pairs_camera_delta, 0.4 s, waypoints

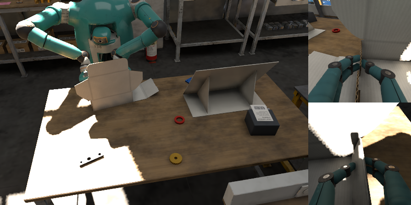R -338 -26 1325, 22 97 -9, -96 20 -22, 17, tips 0 -17 144, 12 17 145, -12 18 145. L -138 -80 1380, 35 88 -32, -92 27 -28, 0, tips 0 9 145, 12 -5 146, -12 -5 146. Base. Camera 902, 0 -75 -66

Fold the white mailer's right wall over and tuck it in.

R: position x=-5 y=+9 z=+4 rotation rx=-1.1 ry=+0.6 rz=-0.1 grip=-17 thumb thumb_x=+0 thumb_y=+12 thumb_z=-4 index index_x=+0 index_y=-8 index_z=-2 middle middle_x=+0 middle_y=-7 middle_z=-2 | L: position x=+1 y=+3 z=+2 rotation rx=-0.3 ry=+0.6 rz=-0.3 thumb thumb_x=+0 thumb_y=-22 thumb_z=-12 index index_x=+0 index_y=+17 index_z=-9 middle middle_x=+0 middle_y=+16 middle_z=-9 | base forward=+1 left=+0 turn_left=+0.0
